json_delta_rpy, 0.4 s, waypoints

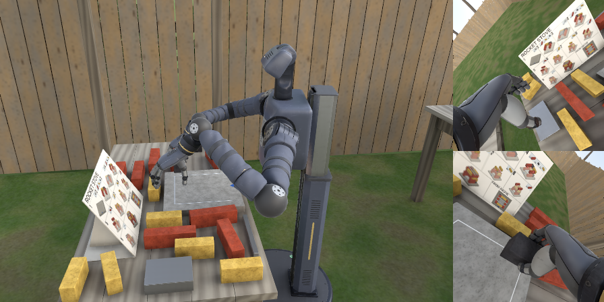R 513 -140 152, 0 0 -100, 98 19 0, 44, tips 15 16 124, 21 75 125, 4 75 126, -13 75 122, -28 74 109. L 441 371 330, -1 0 -100, -100 -8 1, 72, tips 15 -4 125, 21 -90 126, 4 -90 125, -12 -91 122, -28 -92 108. Base. Camera 198 1432 951, 5 -90 -43, -100 -5 0

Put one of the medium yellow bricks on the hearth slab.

{"right": {"position": {"x": 0.0, "y": 6.6, "z": -36.0}, "rotation": {"roll": 0.0, "pitch": -0.1, "yaw": 0.0}, "grip": 0.31, "thumb": {"thumb_x": -0.1, "thumb_y": 32.0, "thumb_z": -9.0}, "index": {"index_x": -0.6, "index_y": -17.7, "index_z": -4.0}, "middle": {"middle_x": -0.1, "middle_y": -9.7, "middle_z": -2.3}, "ring": {"ring_x": 0.0, "ring_y": -5.0, "ring_z": -1.0}, "little": {"little_x": 0.1, "little_y": -1.3, "little_z": 0.0}}, "left": {"position": {"x": 66.2, "y": 42.7, "z": -62.2}, "rotation": {"roll": 0.4, "pitch": -0.6, "yaw": 6.8}, "thumb": {"thumb_x": 0.1, "thumb_y": 0.8, "thumb_z": 0.2}, "index": {"index_x": 0.0, "index_y": -0.5, "index_z": 0.0}, "middle": {"middle_x": -0.1, "middle_y": 0.0, "middle_z": 0.0}, "ring": {"ring_x": 0.0, "ring_y": 0.2, "ring_z": 0.0}, "little": {"little_x": 0.0, "little_y": -0.7, "little_z": -0.1}}, "base": {"forward": -0.1, "left": 0.0, "turn_left": 0.0}}
